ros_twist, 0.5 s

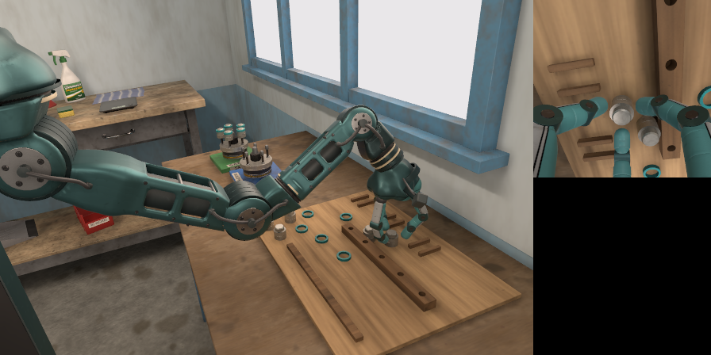R 668 -11 40, 0 0 -100, -82 57 0, 36, tips 0 -27 152, 22 13 152, -23 13 152. Base. Camera 286 -580 498, 20 88 -43, 96 -27 -10

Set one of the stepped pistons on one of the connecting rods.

twist: {linear: {x: 0.000, y: 0.001, z: -0.016}, angular: {x: 0.00, y: 0.00, z: 0.30}}
gripper: {position: 0.036}
thumb: {thumb_x: 0.000, thumb_y: 0.000, thumb_z: 0.000}
index: {index_x: 0.000, index_y: 0.000, index_z: 0.000}
middle: {middle_x: 0.000, middle_y: 0.000, middle_z: 0.000}
cmd_vel: {linear: {x: 0.000, y: 0.000}, angular: {z: 0.000}}
